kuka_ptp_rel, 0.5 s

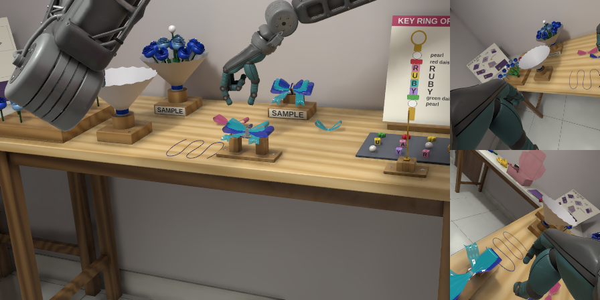R joints 8 62 -46 114 37 -37 18, 421 -242 918, 1 0 -100, 84 55 1, 23, tips 15 21 124, 15 74 125, 6 43 74, -10 40 66. L joints 9 41 -28 130 31 -76 22, 440 159 1064, 0 -1 -100, -91 42 0, 96, tips 15 12 123, 21 -106 124, 4 -106 125, -13 -107 122. Torso joints 529. Base. Camera -611 885 1348, 65 -67 -34, -73 -68 -6

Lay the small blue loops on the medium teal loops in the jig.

R: PTP_REL {A1 -9.22, A2 -11.68, A3 10.32, A4 0.06, A5 -26.70, A6 -18.55, A7 34.49}
R: GRIP(22.5)
